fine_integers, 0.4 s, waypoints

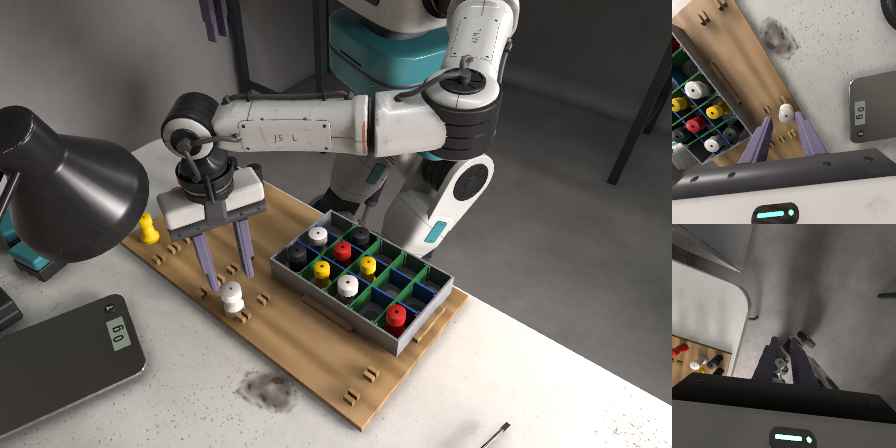R 319 -269 210, 0 0 -100, -84 -54 0, 24. L 530 308 94, -1 0 -100, 100 -4 -1, 42. Base. Camera 637 828 669, -36 -64 -68, -87 49 -1
31867,-26914,20983,27568,-15054,-42,2357,52958,30766,9387,-22578,-21730,88,4236,0,0,0

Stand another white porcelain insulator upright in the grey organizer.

31843,-26889,20991,27568,-15053,-54,2357,53484,30724,8494,-22522,-21869,-59,4236,-4,2,1
